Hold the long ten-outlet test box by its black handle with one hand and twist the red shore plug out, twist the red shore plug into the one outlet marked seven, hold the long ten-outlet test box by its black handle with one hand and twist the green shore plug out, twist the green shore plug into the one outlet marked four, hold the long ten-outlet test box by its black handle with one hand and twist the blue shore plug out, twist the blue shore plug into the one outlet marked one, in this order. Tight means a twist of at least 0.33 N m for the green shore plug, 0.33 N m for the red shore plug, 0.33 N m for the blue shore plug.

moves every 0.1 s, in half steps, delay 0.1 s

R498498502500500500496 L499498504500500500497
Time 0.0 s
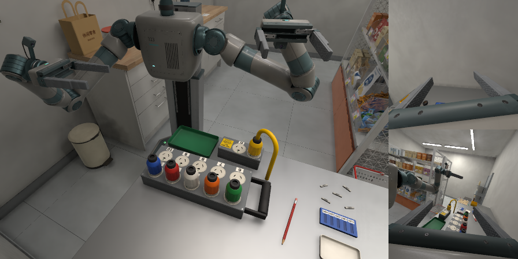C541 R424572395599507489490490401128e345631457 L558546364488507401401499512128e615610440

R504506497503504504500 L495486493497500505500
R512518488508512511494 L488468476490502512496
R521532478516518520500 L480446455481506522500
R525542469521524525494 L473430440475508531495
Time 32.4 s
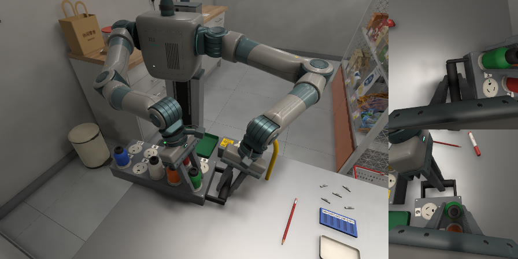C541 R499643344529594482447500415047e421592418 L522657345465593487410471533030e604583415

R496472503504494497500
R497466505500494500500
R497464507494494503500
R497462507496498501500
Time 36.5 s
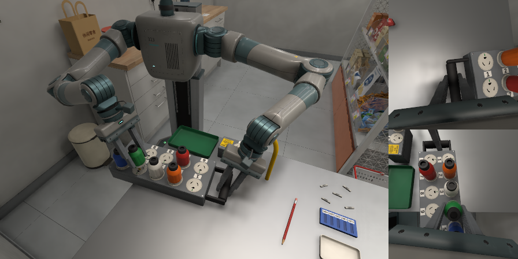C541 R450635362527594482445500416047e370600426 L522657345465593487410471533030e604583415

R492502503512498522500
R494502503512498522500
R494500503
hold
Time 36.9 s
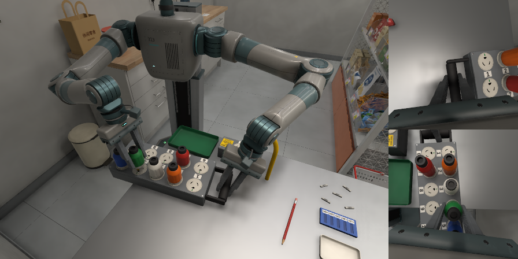C541 R449636362516598489446500416047e375595423 L522657345465593487410471533030e604583415

R497498505500500502500
hold
R499496504
hold
hold
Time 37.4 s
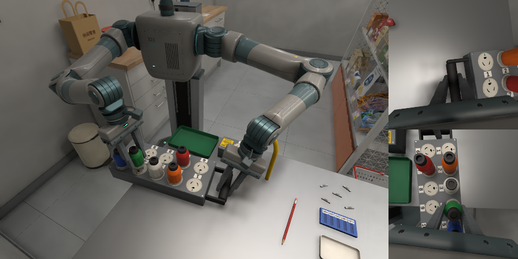C541 R448636362514598490447499415047e377594423 L522657345465593487410471533030e604583415

R498498502
R499502504502500500500
R499506504
R499510504
R498512502
R498512502
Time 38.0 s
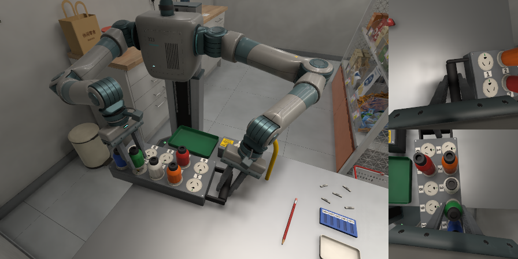C541 R448638362514599491447500415047e377595423 L522657345465593487410471533030e604583415

R498512502
R499512504
R498508502
hold
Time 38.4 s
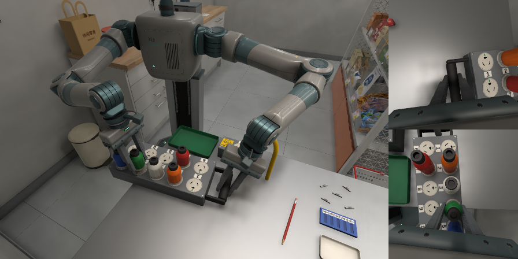C541 R448640362515599491447500415047e377596423 L522657345465593487410471533030e604583415

hold
hold
R499508504496500503500
R499520504
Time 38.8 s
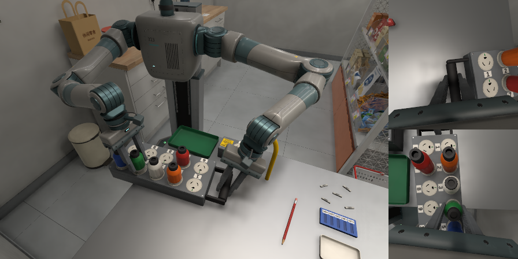C541 R448641362514599491447500415047e377596423 L522657345465593487410471533030e604583415

R499528504500502500500
R496528503506504497500
R496532503504500499500
R499530504498494502500 L498498502
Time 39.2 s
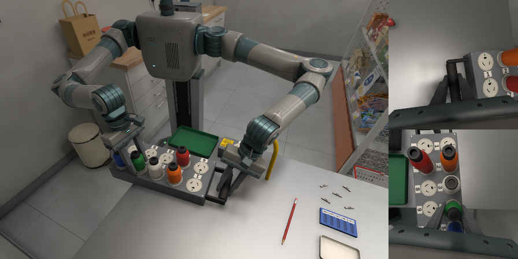C541 R448643362515598491446500416047e377597423 L522657345465593487410471533030e604583415

R497522505500496502500
R496522503502502500500
R496522503502510500500
R496518503500516500500
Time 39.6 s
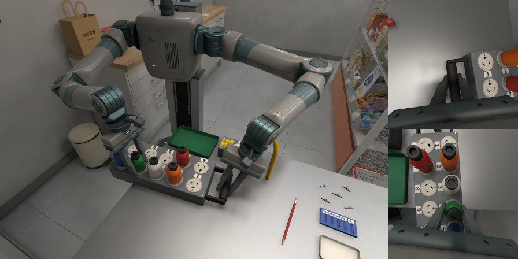C541 R449643362515598491446500416047e377598423 L522657345465593487410471533030e603583415

R496512503500524502500
R496506503500528502500
R496502503500532500500
R496500503500532500500
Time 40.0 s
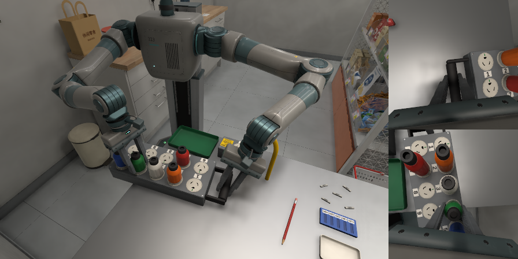C541 R448643362513598489437500422047e377598423 L522657345465593487410471533030e604583415

hold
R497500505500514502500
hold
hold
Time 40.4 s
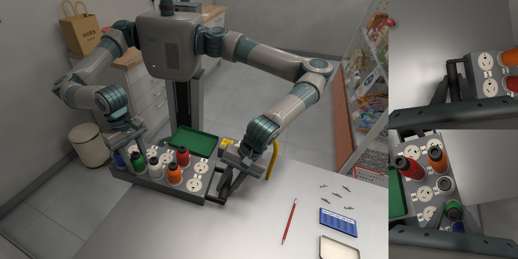C541 R448643362512598488429500429047e377599424 L522657345465593487410471533030e604583415

hold
R496498503500512502500
R496496503500522502500e512508498
R496496503500528502500
R496496503500530500500
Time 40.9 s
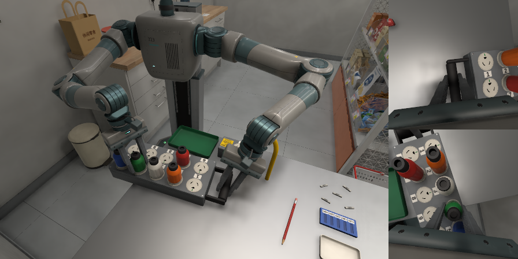C541 R448643362512598487426500433047e377599424 L522657345465593487410471533030e604583415

R496496503500530500500
R496496503500530500500
R496496503500528502500
R498496502500524500500
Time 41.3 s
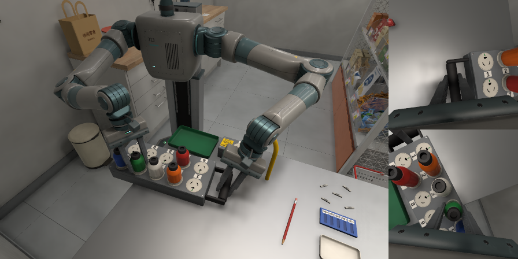C541 R448643362510598486417500444047e378600424 L522657345465593487410471533030e604584415

R498492502500520500500
R498488502
hold
hold
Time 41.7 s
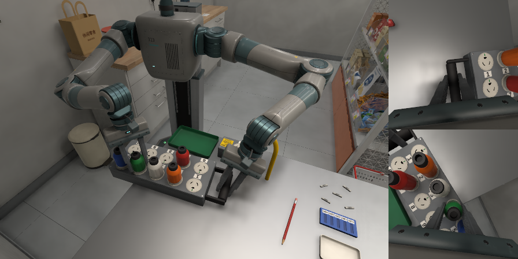C541 R448643362508599485413500450047e379600423 L522657345465593487410471533030e604584415

R498488500500510500517
hold
hold
hold
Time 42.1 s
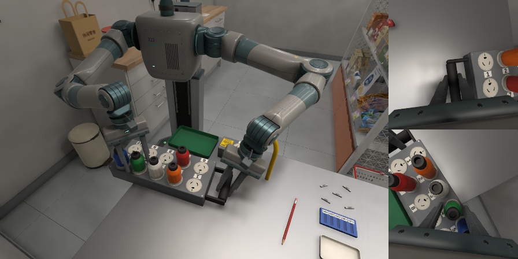C541 R448642362508599485412500453064e379599423 L522657345465593487410471533030e604583415

hold
hold
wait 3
R501500504
hold
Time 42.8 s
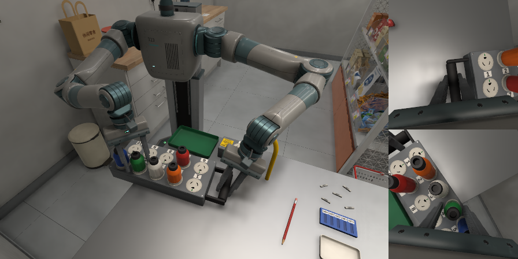C541 R448642362508599485411500454064e379600423 L522657345465593487410471533030e604584415

hold
hold
R498476502
R498450502e499456492
R498414502e494422489
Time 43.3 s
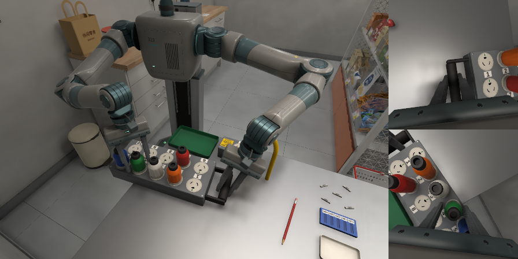C541 R448642362508599485411500454064e379600423 L522657345465593487410471533030e604584415

R497394505498498500500e490390488
R489398506495496497500e473406499
R477416510491492494500
R464450513485484486500
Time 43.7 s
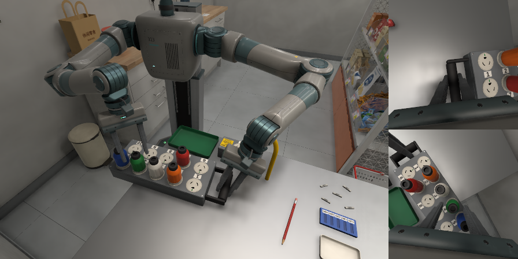C541 R448625362508598484412500453064e375582422 L522657345465593487410471533030e604583415

R452476517479476483500
R444496518474472480500
R443502520472472479500
R447504520475474482500
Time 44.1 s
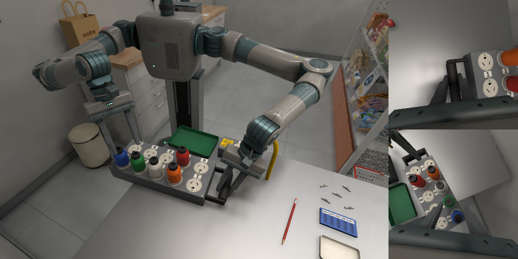C541 R441621364518595475417501444064e363585427 L522657345465593487410471533030e604583415

R456502518479478485500
R474500513486486490500
hold
R497500505
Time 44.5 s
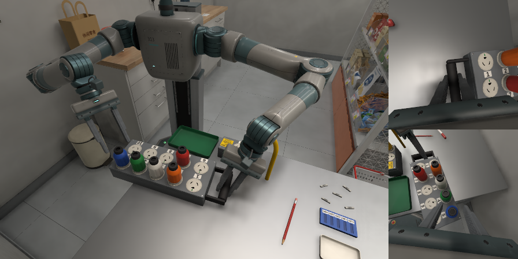C541 R433621366531589466426500433064e349592436 L522657345465593487410471533030e604583415

hold
hold
hold
hold
R498518502
